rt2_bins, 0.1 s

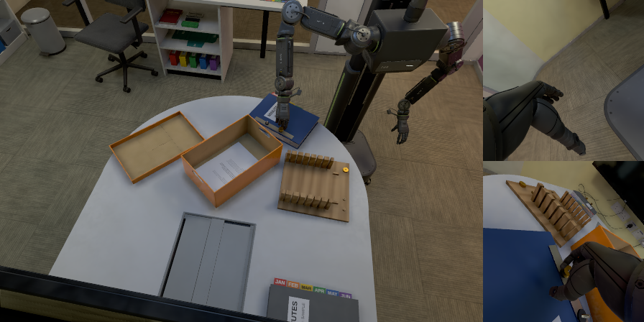R 228 -519 819, 0 0 -100, 100 -10 0, 23, tips 12 13 105, 14 61 105, 6 36 62, -8 34 55, -18 33 50. L 105 245 502, 0 0 -100, -100 0 0, 81, tips 13 10 103, 18 -89 104, 3 -90 105, -11 -90 102, -24 -88 86. Base. Camera 1180 -836 1914, -57 7 -82, 10 100 1

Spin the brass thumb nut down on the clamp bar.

0 127 125 128 128 128 128 167 128 128 128 128 128 128 128 128 128 128 128 128 128 128 128 128 128 128 128 128 128 0 128 128 128 128 128 128 128 128 128 128 128 128 128 128 128 128 128 128
